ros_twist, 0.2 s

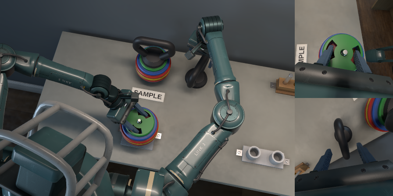R 604 -306 157, 0 0 -100, 35 94 0, 69. L 339 -133 117, -18 -62 -76, -96 26 1, 57. Base. Camera -74 -231 1335, 38 7 -92, 19 -98 1

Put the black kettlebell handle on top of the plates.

right_twist: {linear: {x: 0.000, y: 0.000, z: 0.000}, angular: {x: 0.00, y: 0.00, z: 0.00}}
right_gripper: {position: 0.069}
left_twist: {linear: {x: 0.012, y: 0.046, z: 0.111}, angular: {x: -0.01, y: 0.00, z: 0.17}}
left_gripper: {position: 0.056}
cmd_vel: {linear: {x: 0.000, y: 0.000}, angular: {z: 0.00}}
